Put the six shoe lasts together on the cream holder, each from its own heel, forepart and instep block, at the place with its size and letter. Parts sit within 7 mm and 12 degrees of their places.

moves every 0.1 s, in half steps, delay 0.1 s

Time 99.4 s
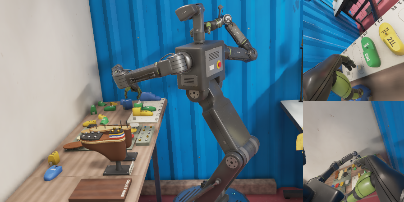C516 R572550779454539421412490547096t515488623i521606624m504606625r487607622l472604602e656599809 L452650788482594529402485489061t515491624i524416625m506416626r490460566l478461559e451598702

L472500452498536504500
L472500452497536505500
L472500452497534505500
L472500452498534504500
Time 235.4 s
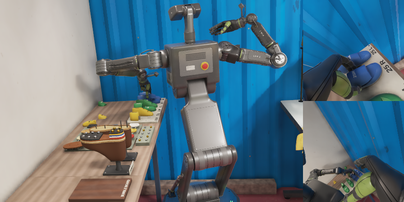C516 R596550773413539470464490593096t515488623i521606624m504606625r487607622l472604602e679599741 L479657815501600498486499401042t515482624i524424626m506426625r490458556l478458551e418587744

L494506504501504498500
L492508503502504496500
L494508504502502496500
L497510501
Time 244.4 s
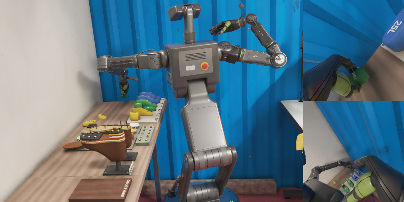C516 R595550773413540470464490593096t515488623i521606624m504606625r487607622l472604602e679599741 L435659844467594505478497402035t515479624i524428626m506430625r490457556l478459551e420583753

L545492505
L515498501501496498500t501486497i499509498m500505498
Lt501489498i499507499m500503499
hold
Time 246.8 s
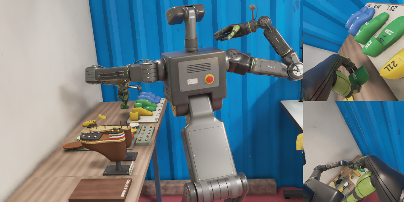C516 R589550692413540470464490593096t515488623i521606624m504606625r487607622l472604602e673599663 L438657765467594503487498401035t515479624i524428626m506430625r490457556l478459551e415584680

hold
hold
hold
hold
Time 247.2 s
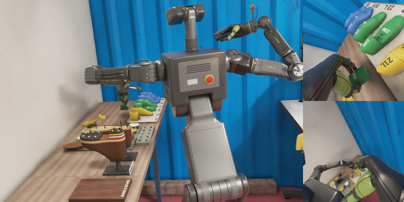C516 R589550692413539470464491593096t515488623i521606624m504606625r487607622l472604602e673599660 L438658764467594502487498401035t515479624i524428626m506430625r490457556l478459551e415584676

hold
hold
hold
hold
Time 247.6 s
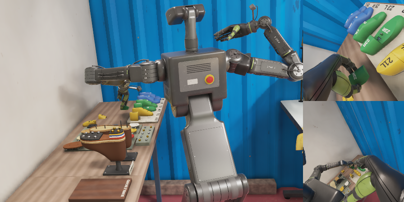C516 R589550691413539470464490593096t515488623i521606624m504606625r487607622l472604602e673599660 L438657764467594502487498401035t515479624i524428626m506430625r490457556l478459551e415584676

hold
L510480503
L524462505
L548454511
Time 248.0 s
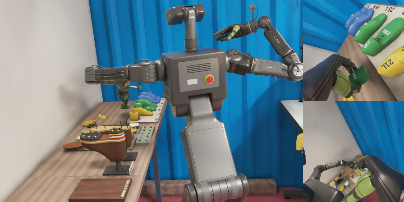C516 R589550691413539470464490593096t515488623i521606624m504606625r487607622l472604602e673599660 L440655764467595502487498401035t515479624i524428626m506430625r490457556l478459551e415583676

L570456517
L581460521
L585466523e530486560
L585478523e536488561
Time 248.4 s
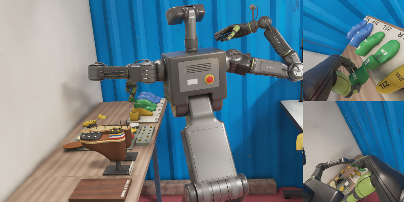C516 R589550691413539470464490593096t515488623i521606624m504606625r487607622l472604602e673599660 L455646768467594502487498401035t515479624i524428626m506430625r490457556l478459551e419581684

L583494522e540496563
L571524520501500498500
L553552515
L530560506i499508498m500504499
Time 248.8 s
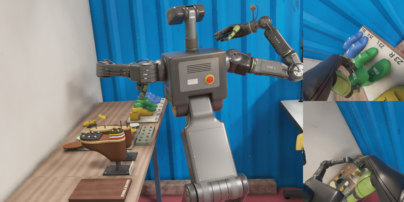C516 R589550692413539470464490593096t515488623i521606624m504606625r487607622l472604602e673599660 L471648773467595502487498401035t515479624i524428626m506430625r490457556l478459551e427581697

L511550501
L501528498
hold
hold
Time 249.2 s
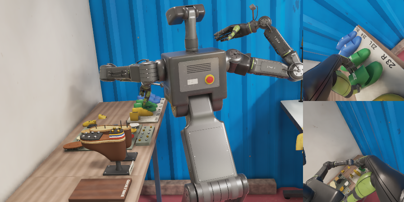C516 R589550692413539470464490593096t515488623i521606624m504606625r487607622l472604602e673599660 L474657774468595502487498401035t515479624i524428626m507430625r490457556l478459551e431587701

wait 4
L496498498
hold
hold
L499498497
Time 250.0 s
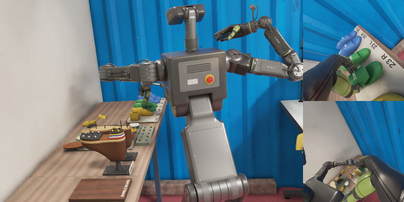C516 R589550692413539470464490593096t515488623i521606624m504606625r487607622l472604602e673599660 L474657774468595502487498401035t515479624i524428626m507430625r490457556l478459551e430587700

hold
L497500496
L494504499500502500500
L494506499
L494508499499502502500
L494508499
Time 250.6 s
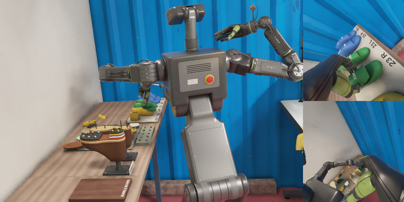C516 R589550692413539470464490593096t515488623i521606624m504606625r487607622l472604602e673599660 L473658774468595502486498401035t515479624i524428626m507430625r490457556l478459551e430587700

L498508499
L499510497
L499512497t501488498
L499516497t502486497
